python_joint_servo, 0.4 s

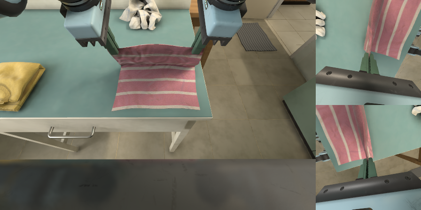R joints 146 33 -91 111 -83 86 -13, 508 -100 912, 22 8 -97, 97 0 22, 3. L joints 133 34 -75 112 90 -98 -13, 506 112 912, 23 -8 -97, -97 1 -23, 2. Torso joints 250. Base. Head 0 62. Camera 225 0 1131, 47 0 -88, 0 -100 0
right.servo_j([2.554, 0.582, -1.589, 1.929, -1.441, 1.498, -0.229])
right.gripper.move(0.003)
left.servo_j([2.323, 0.597, -1.310, 1.956, 1.570, -1.708, -0.230])
left.gripper.move(0.002)
torso.move(0.250)
base.move(0.000, 0.000, 0.000)
head.move(-0.002, 1.080)

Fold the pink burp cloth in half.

right.servo_j([2.551, 0.634, -1.593, 2.144, -1.528, 1.456, -0.071])
right.gripper.move(0.006)
left.servo_j([2.312, 0.657, -1.324, 2.168, 1.523, -1.664, -0.084])
left.gripper.move(0.000)
